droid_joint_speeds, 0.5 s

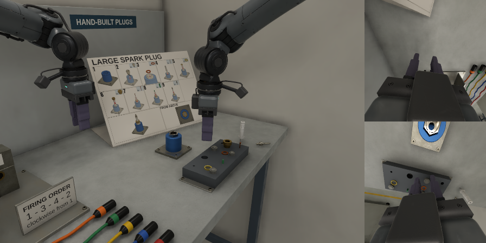R joints 26 45 -61 81 -58 -35 34, 373 -311 79, 0 0 -100, 94 -35 0, 27. L joints 33 7 -53 59 -68 -57 52, 441 40 112, 0 0 -100, -85 -52 0, 33. Torso joints 737. Base. Camera -300 -93 387, 91 -20 -36, -20 -98 1

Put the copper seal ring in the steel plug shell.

[-0.17, 0.14, 0.04, 0.01, 0.19, 0.08, 0.33, 0.72, 0.00, 0.00, 0.00, 0.00, 0.00, 0.00, 0.00, 0.65, 0.001, 0.000, 0.000, 0.000]
